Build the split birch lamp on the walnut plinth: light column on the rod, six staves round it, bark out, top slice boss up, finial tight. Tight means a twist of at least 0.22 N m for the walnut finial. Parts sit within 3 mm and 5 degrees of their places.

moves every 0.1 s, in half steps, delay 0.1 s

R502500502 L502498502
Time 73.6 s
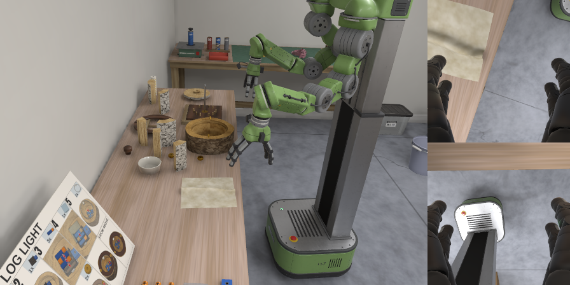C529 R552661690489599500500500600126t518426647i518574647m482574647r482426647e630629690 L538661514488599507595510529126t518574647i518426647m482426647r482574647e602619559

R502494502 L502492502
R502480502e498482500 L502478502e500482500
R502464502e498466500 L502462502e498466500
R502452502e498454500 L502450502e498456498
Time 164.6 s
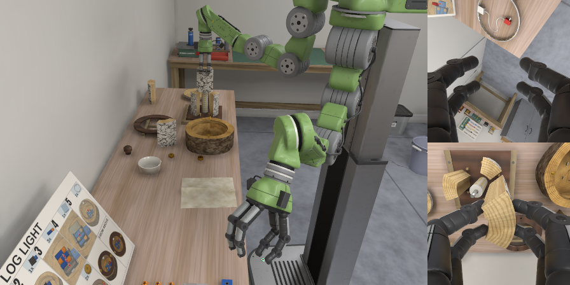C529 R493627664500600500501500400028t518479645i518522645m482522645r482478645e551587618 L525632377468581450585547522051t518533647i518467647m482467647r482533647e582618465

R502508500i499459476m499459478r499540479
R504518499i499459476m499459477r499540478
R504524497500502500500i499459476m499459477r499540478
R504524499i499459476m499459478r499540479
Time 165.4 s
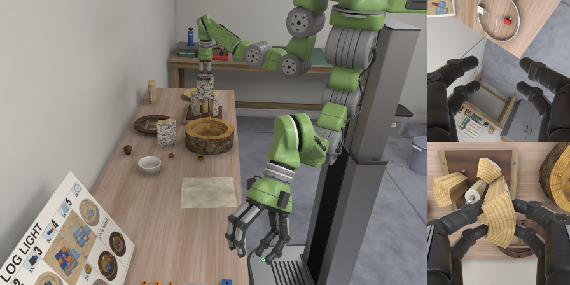C529 R494639664500600500500500400028t518479645i518522645m482522645r482478645e552596617 L525632377468581450585547522051t518533647i518467647m482467647r482533647e582618465

R502566500i499459476m499459478r499540479
R502560500i499459476m499459478r499540479
R502546500i499459476m499459478r499540478
R504530499i499459476m499459478r499540478
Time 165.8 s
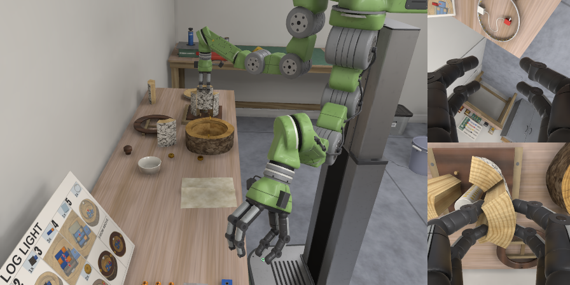C529 R494652664500600500500500400028t518479645i518522645m482522645r482478645e553603616 L525632377468581450585547522051t518533647i518467647m482467647r482533647e582618465

R504518499i499459476m499459478r499540479
R504512499i499459476m499459478r499540479
R502508500i499459476m499459478r499540479
R502510498i499459476m499459478r499540478
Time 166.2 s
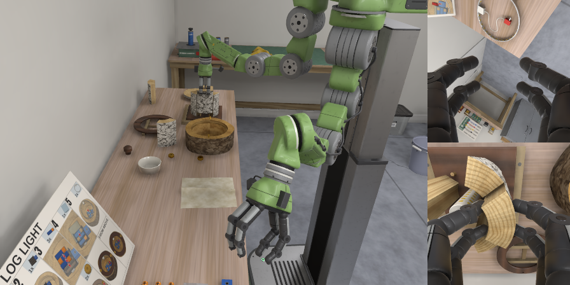C529 R494656664500600500500500400028t518479645i518522645m482522645r482478645e553605616 L525632377468581450585547522051t518533647i518467647m482467647r482533647e582618465

R502510500i499459476m499459478r499540478
R502510500i499459476m499459478r499540479
R502510500i499459476m499459478r499540479
R502512500i499459476m499459478r499540478
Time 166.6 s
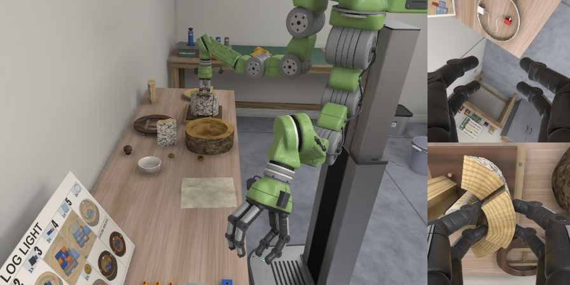C529 R494659664500600500500500400028t518479645i518522645m482522645r482478645e553606616 L525632377468581450585547522051t518533647i518467647m482467647r482533647e582618465

R502512500i499459476m499459478r499540478
R502510500i499459476m499459478r499540478
R502506500i499459476m499459478r499540479
Ri499459476m499459478r499540479
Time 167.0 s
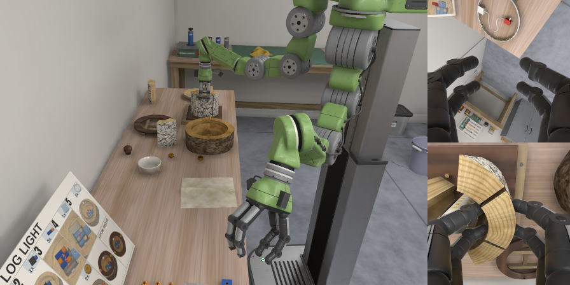C529 R494661664500600500500500400028t518479645i518522645m482522645r482478645e554608616 L525632377468581450585547522051t518533647i518467647m482467647r482533647e582618465

Ri499459476m499459478r499540478
Ri499459476m499459478r499540478
R502502500t500521491i499467484m499468485r499531486
Rt500507498i500488497m500488497r500512497
Rt500499500i500500501m500500501r500500501
Rt500499500i500501500m500501500r500499500
R502502500t500499500i500501500m500501500r500499500
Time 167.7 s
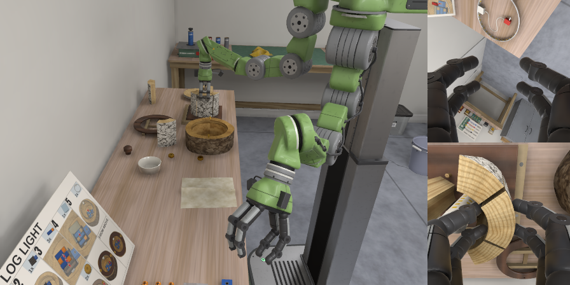C529 R494661664500600500500500400032t518476646i518524646m482524646r482476646e554608616 L525632377468581450585547522051t518533647i518467647m482467647r482533647e582618465

Rt500499499i500502499m500502499r500499499
Rt500495500i500505500m500506500r500495500
Rt500491500i500509500m500509500r500491500
Rt500492501i500507501m500507501
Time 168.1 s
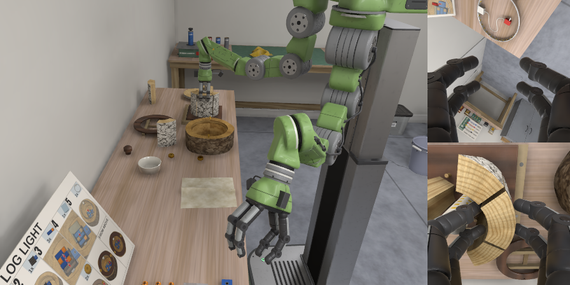C529 R494662664500600500500500400042t518471646i518529646m482529646r482471646e554608616 L525632377468581450585547522051t518533647i518467647m482467647r482533647e582618465

Rt500496501
hold
hold
Rr500498501
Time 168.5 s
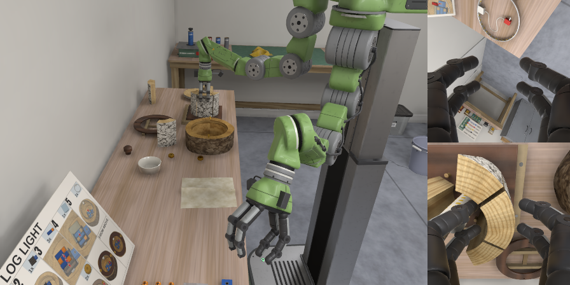C529 R494662663500600500500500400050t518467646i518533647m482533647r482467646e554608616 L525632377468581450585547522051t518533647i518467647m482467647r482533647e582618465

hold
R502496502
R504488501
R504476499
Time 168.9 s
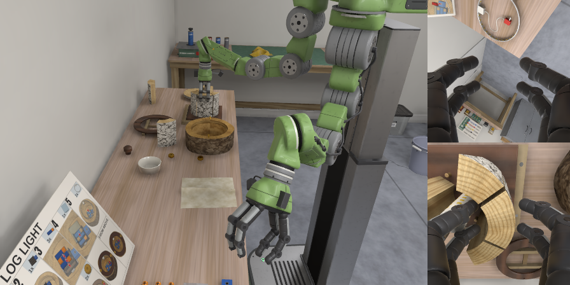C529 R494660664500600500500500400050t518467646i518533647m482533647r482466647e554608616 L525632377468581450585547522051t518533647i518467647m482467647r482533647e582618465

R502462498500500502500r500500499
R497452496503498504500r500501500
R490458489505498507500r500501500
R483472478510496515500
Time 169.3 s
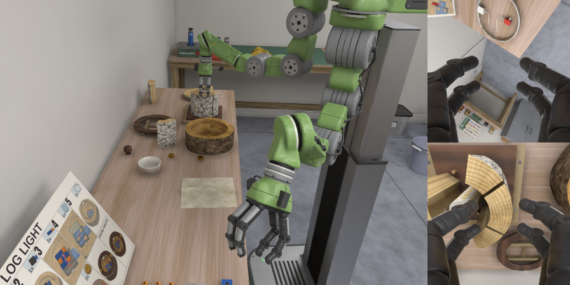C529 R493652663497600503501503400050t518467646i518533647m482533647r482466647e554605615 L525632377468581450585547522051t518533647i518467647m482467647r482533647e582618465

R473488470517492522500
R466496460520490529500
R458500449521488535500
R455500442520488538500
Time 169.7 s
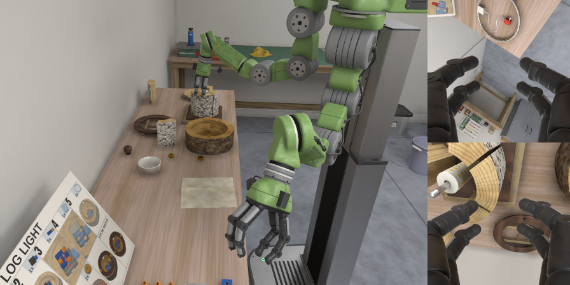C529 R484651655476596516506518402050t518467646i518533647m482533647r482467647e561614605 L525632377468581450585547522051t518533647i518467647m482467647r482533647e582618465

R453500438517488536500
R452502436515486534500
R454502434510486527500
R456500434505486520500
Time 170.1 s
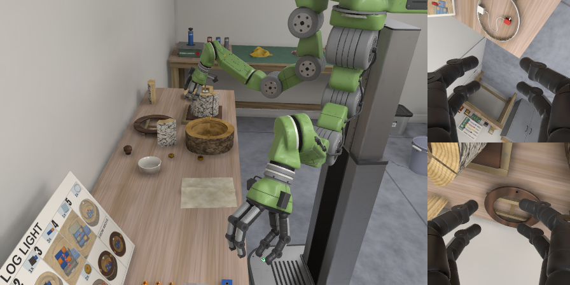C529 R473650641453586522510530405050t518467646i518533647m482533647r482467647e569622597 L525632377468581450585547522051t518533647i518467647m482467647r482533647e582618465

R456500432499486510500
R460500431496484501500
R459498429492484489500
R461498429489486479500
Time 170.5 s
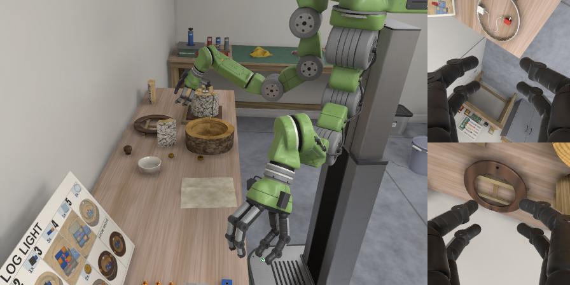C529 R464651626451586515520528406050t518467646i518533647m482533647r482467647e565621595 L525632377468581450585547522051t518533647i518467647m482467647r482533647e582618465

R463498427489486469500
R465498424488486461500
R467496426490486459500
R472496429492488459500
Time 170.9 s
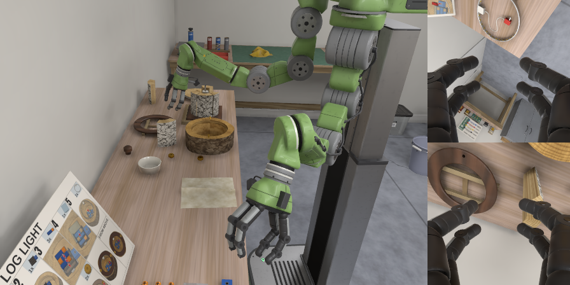C529 R456651609474596505535514407050t518467646i518533647m482533647r482467647e546611594 L525632377468581450585547522051t518533647i518467647m482467647r482533647e582618465

R479506438493490463500
R485514450493492469500
R491520467497494478500 L504498501
R497518482498496488500
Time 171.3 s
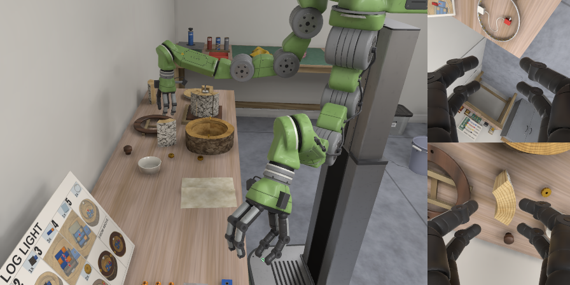C529 R453654598498600500542501409050t518467646i518533647m482533647r482467647e531600592 L525632377468581450585547522051t518533647i518467647m482467647r482533647e582618465

R501512492
R502502498500500500500
hold
hold
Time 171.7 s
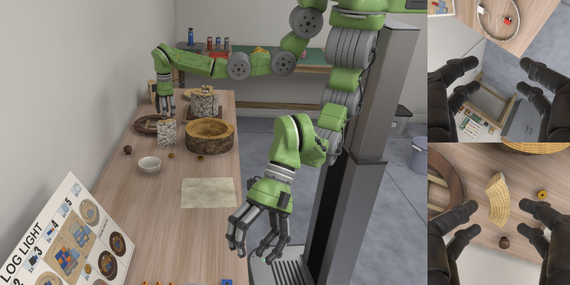C529 R453655596500600500543500410050t518467646i518533647m482533647r482467647e530600591 L525632377468581450585547522051t518533647i518467647m482467647r482533647e582618465

hold
hold
R503500504
hold
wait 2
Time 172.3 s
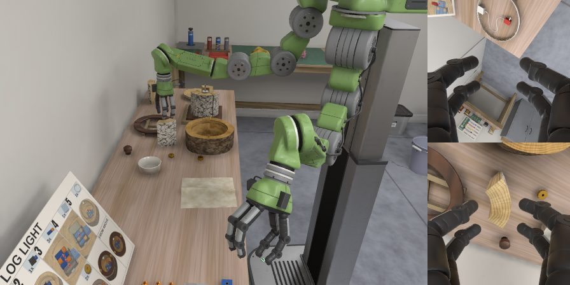C529 R453656597500600500543500410050t518467646i518533647m482533647r482467647e530600592 L525632377468581450585547522051t518533647i518467647m482467647r482533647e582618465

R502508502t500502500i500497500m500496500r500504500
R502520502t500507499i500490498m500490498r500510498
R502528502t500503499i500496499m500496499r500504499
R502532502t500499500i500502500m500502500r500498500
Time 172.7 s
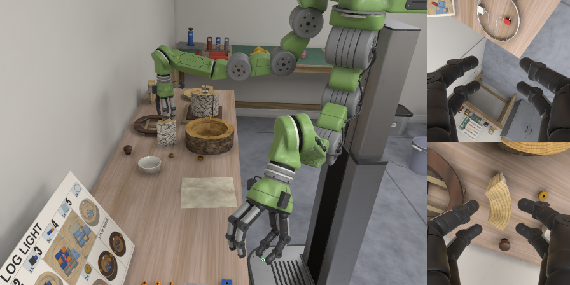C529 R453659597500600500543500410041t518471646i518528646m482527646r482473646e530601592 L525632377468581450585547522051t518533647i518467647m482467647r482533647e582618465

R502534502500500500500m500505501
R502532502i500503501
R502526502
R502520502
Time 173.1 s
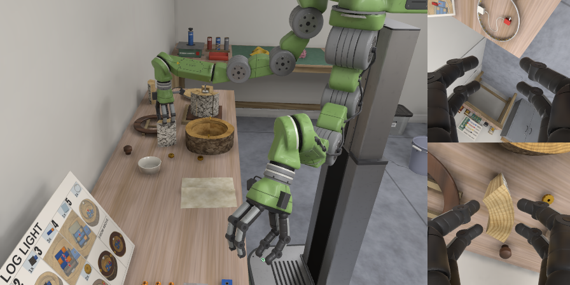C529 R453666597500600500543500410046t518469646i518531646m482531647r482469646e530604592 L525632377468581450585547522051t518533647i518467647m482467647r482533647e582618465

hold
hold
hold
R504500499
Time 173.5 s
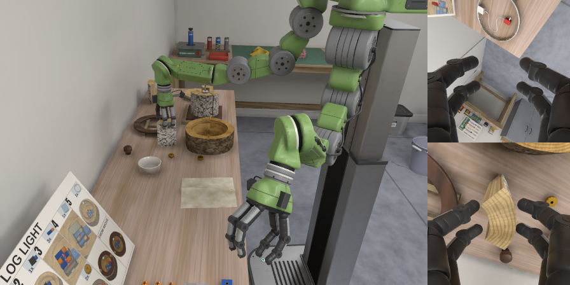C529 R453668597500600500543500410047t518469646i518531647m482531647r482469646e530604592 L525632377468581450585547522051t518533647i518467647m482467647r482533647e582618465

Rt500502500i500497500m500497500r500502500
Rt500508500i500492500m500492500r500508500
R502498502t500506500i500495500m500495500r500505500
Rt500508498i500488497m500488497r500512497
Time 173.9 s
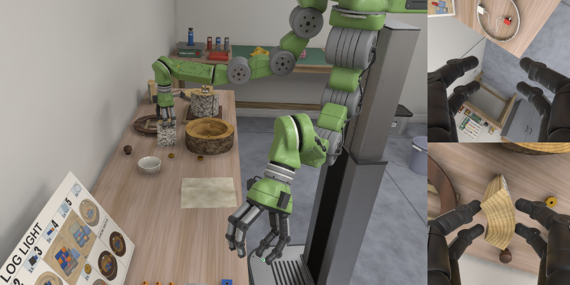C529 R453668597500600500543500410035t518475646i518526647m482526647r482474646e530604592 L525632377468581450585547522051t518533647i518467647m482467647r482533647e582618465

Rt500501500i500498500m500498500r500501500
Rt500501500i500498500m500498500r500502500
R502498502t500513496i500481494m500481494r500519494
Rt500525490i500465484m500465484r500535484
R502498502t500530486i500458477m500458477r500542477
R502488502
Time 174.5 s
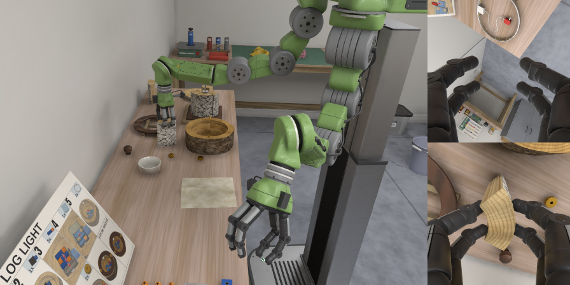C529 R453668597500600500543500410028t518478646i518522646m482522646r482478646e530604592 L525632377468581450585547522051t518533647i518467647m482467647r482533647e582618465

R502476502r500540478
R502456502t501528486
R502436502
R503412504
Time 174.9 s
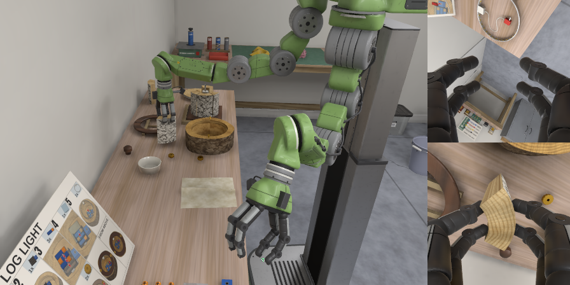C529 R453660597500600500543500410028t518479645i518522646m482522646r482478646e530602592 L525632377468581450585547522051t518533647i518467647m482467647r482533647e582618465

R503394508501498504500
R507384519501492510500
R511380533503486518500
R517386550506480525500
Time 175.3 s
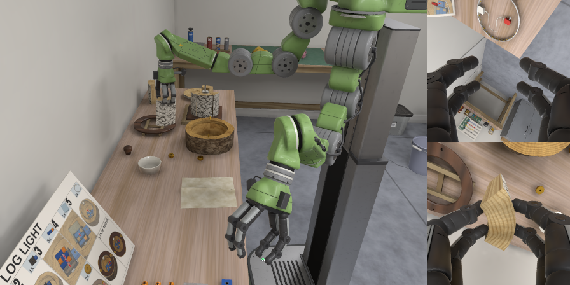C529 R453639600494600501546504411028t518479645i518522646m482522646r482478646e531596592 L525632377468581450585547522051t518533647i518467647m482467647r482533647e582618465

R522398566511474531500
R527418577517470534500
R530438583521468535500
R534460582527470532500
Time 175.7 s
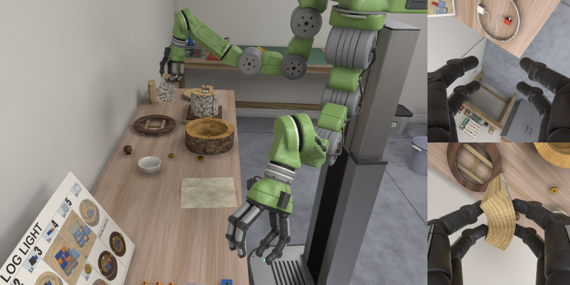C529 R458618616466594507561528426028t518479645i518522646m482522646r482478646e545597597 L525632377468581450585547522051t518533647i518467647m482467647r482533647e582618465

R536476580531470530500
R538490579536472525500
R542498581539474521500
R546500580540474510500
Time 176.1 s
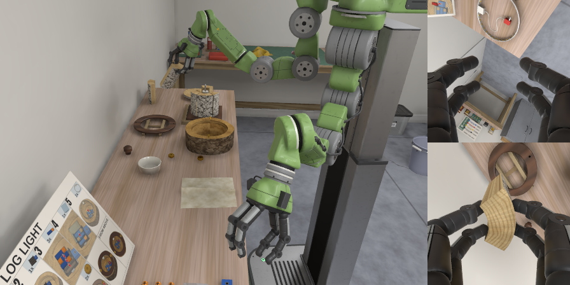C529 R464615632448583519566553447028t518479645i518522646m482522646r482478646e555605599 L525632377468581450585547522051t518533647i518467647m482467647r482533647e582618465

R548500580539474502500
R550500578535476491500
R551500575530476482500
R553498573524474472500
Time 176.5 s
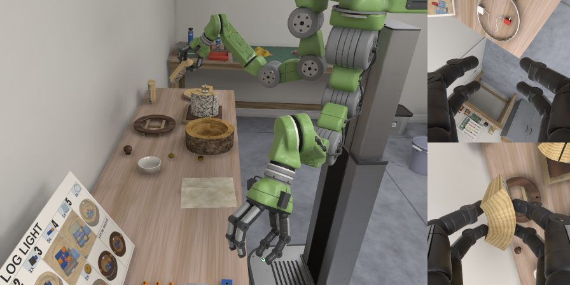C529 R475615651445578530576561480028t518479645i518522646m482522646r482478646e565609601 L525632377468581450585547522051t518533647i518467647m482467647r482533647e582618465

R555498573519474463500
R556496569510474458500
R556496565502474455500
R556494563496472456500e469446551 Le500502500
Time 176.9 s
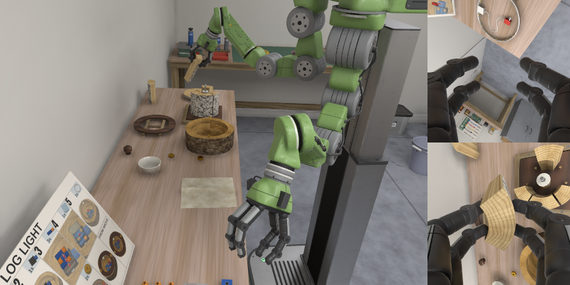C529 R487616666464589527593537502028t518479645i518522646m482522646r482478646e562599609 L525632377468581450585547522051t518533647i518467647m482467647r482533647e582618465

R557496560492470459500
R559506556488468461500
R558518550482468462500
R552532541481472468500
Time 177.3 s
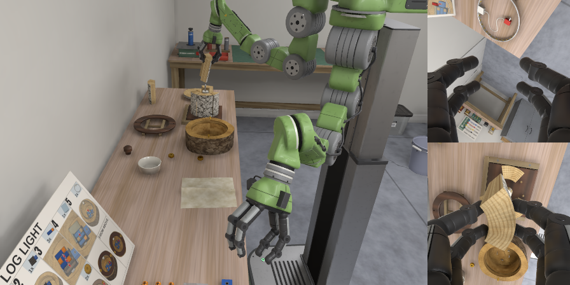C529 R500618677488598512597510522028t518479645i518522646m482522646r482478646e558587620 L525632377468581450585547522051t518533647i518467647m482467647r482533647e582619465

R543544532482478476500
R529540522486486484500
R518524512491492491500
R510510503497496496500
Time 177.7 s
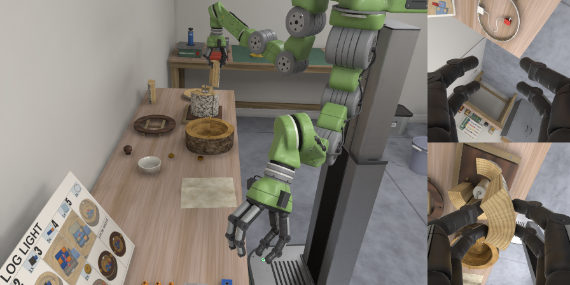C529 R507626683500600500594500533028t518479645i518522646m482522646r482478646e556582626 L525632377468581450585547522051t518533647i518467647m482467647r482533647e582619465

hold
hold
hold
hold
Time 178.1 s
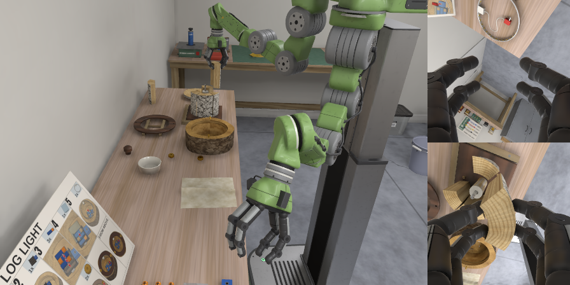C529 R507627682500600500594500534028t518479645i518522646m482522646r482478646e556582626 L525632377468581450585547522051t518533647i518467647m482467647r482533647e582619465

hold
hold
hold
hold
R502508498
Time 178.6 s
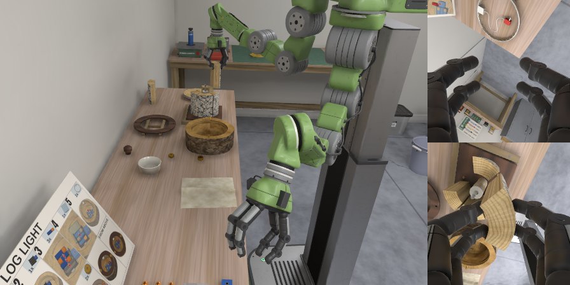C529 R507627683500600500594500534028t518479645i518522646m482522646r482478646e556583626 L525632377468581450585547522051t518533647i518467647m482467647r482533647e582619465

R503518495
R504524497
R504526499
R502528500
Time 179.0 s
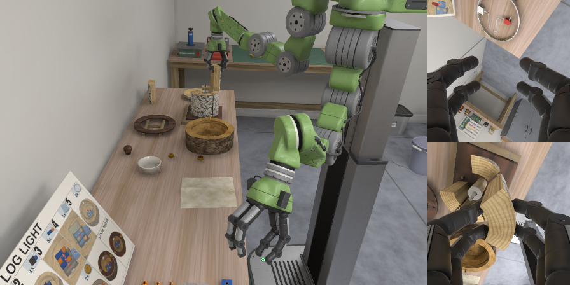C529 R507632682501600500594499534028t518479645i518522646m482522646r482478646e556586625 L525632377468581450585547522051t518533647i518467647m482467647r482533647e582619465

R502534498
R504550497
R504562497
R502564500
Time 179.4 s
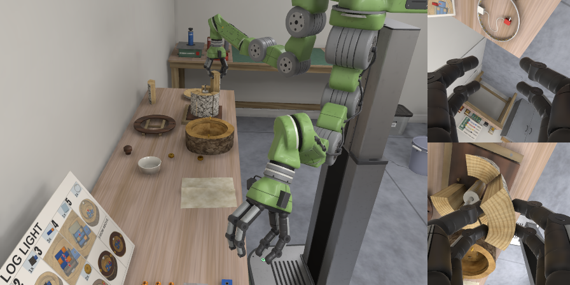C529 R507641682501600500594499534028t518479645i518522646m482522646r482478646e557590625 L525632377468581450585547522051t518533647i518467647m482467647r482533647e582619465

R502560500
R502548500
R502534500
R502518500
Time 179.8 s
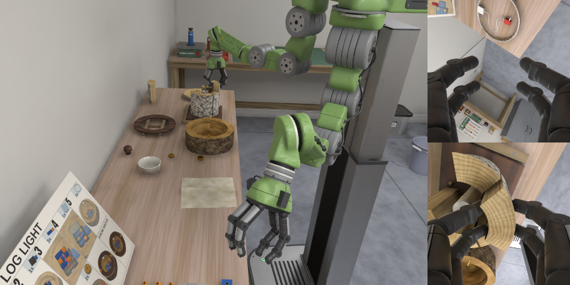C529 R507654682501600500594499534028t518479645i518522646m482522646r482478646e557598624 L525632377468581450585547522051t518533647i518467647m482467647r482533647e582619465

R504512497t501527487i499459477m499459476r499540478
R504510497
R502510500
R502508500i499459477m499459477r499540478
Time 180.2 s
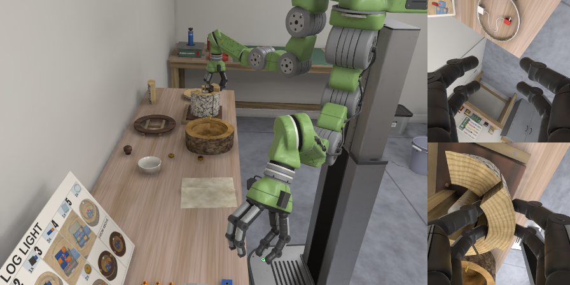C529 R507657682501600500594500534028t518478645i518522646m482522646r482478646e557600624 L525632377468581450585547522051t518533647i518467647m482467647r482533647e582619465

R502508500
R502510500
R502512498
R502512498
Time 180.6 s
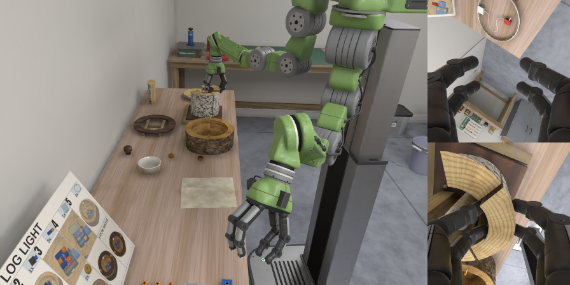C529 R507660682500600500594500534028t518478645i518522646m482522646r482478646e557601624 L525632377468581450585547522051t518533647i518467647m482467647r482533647e582619465

R504512499
R504506499
hold
hold
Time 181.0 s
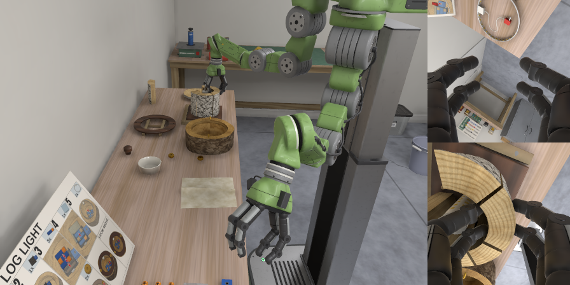C529 R507661682500600500594500534029t518478646i518523646m482523646r482477646e557602624 L525632377468581450585547522051t518533647i518467647m482467647r482533647e582619465

R502502500t501521492i499468485m499468485r499532486
Rt500507498i500488497m500488497r500512497
Rt500499500i500500501m500500501r500500501
Rt500499500i500501500m500501500r500499500
Rt500499500i500501500m500501500r500499500
Rt500498499i500502499m500501499r500499499
R502500500t500494500i500505500m500506500r500495500
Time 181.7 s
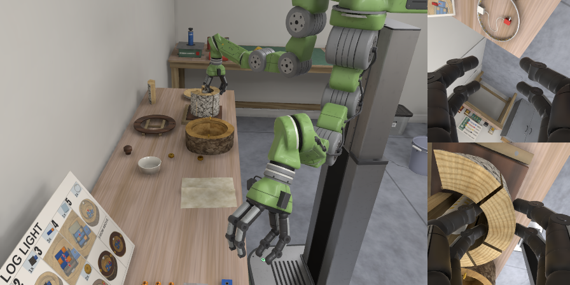C529 R507662682500600500594500534034t518475646i518525646m482525646r482475646e557602624 L525632377468581450585547522051t518533647i518467647m482467647r482533647e582619465

Rt500491501i500509500m500509500r500491500
Rt501493501i500507500r500490500
Ri500504500m500504500r500490500
hold
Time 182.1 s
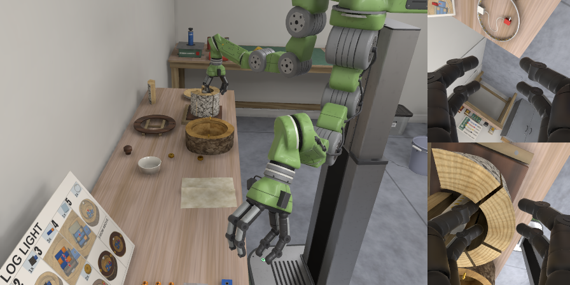C529 R507662682500600500594500534050t519467646i518533646m482533646r482467646e558602624 L525632377468581450585547522051t518533647i518467647m482467647r482533647e582619465

Rr500494500
hold
Rr500497501
R500496502
